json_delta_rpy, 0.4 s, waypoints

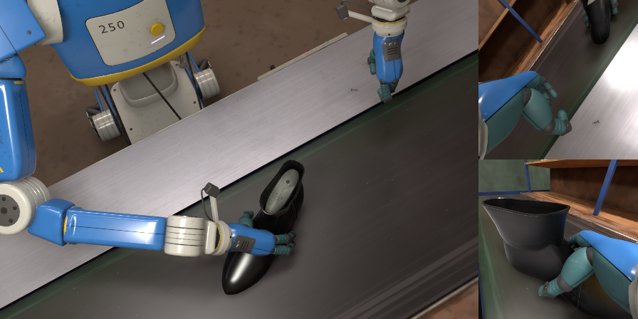R 535 101 30, -35 49 -80, 82 58 0, 84, tips 15 -3 124, 21 96 125, 4 96 126. L 367 435 109, -10 2 -99, -97 20 11, 20, tips 17 -22 106, 17 -72 108, 7 -43 74. Camera 831 -36 1150, -38 12 -92, 41 91 -6

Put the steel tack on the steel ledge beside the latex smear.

{"right": {"position": {"x": 4.5, "y": -7.9, "z": 18.1}, "grip": 0.94, "thumb": {"thumb_x": 0.0, "thumb_y": -3.5, "thumb_z": -0.2}, "index": {"index_x": 0.3, "index_y": 3.2, "index_z": -0.1}, "middle": {"middle_x": -0.6, "middle_y": 3.9, "middle_z": -0.8}}, "left": {"position": {"x": 0.2, "y": -0.1, "z": -0.3}, "rotation": {"roll": -0.1, "pitch": -0.3, "yaw": 0.1}, "thumb": {"thumb_x": -0.1, "thumb_y": 0.2, "thumb_z": 0.0}, "index": {"index_x": -0.1, "index_y": 0.0, "index_z": -0.1}, "middle": {"middle_x": 0.0, "middle_y": -0.5, "middle_z": -0.2}}}
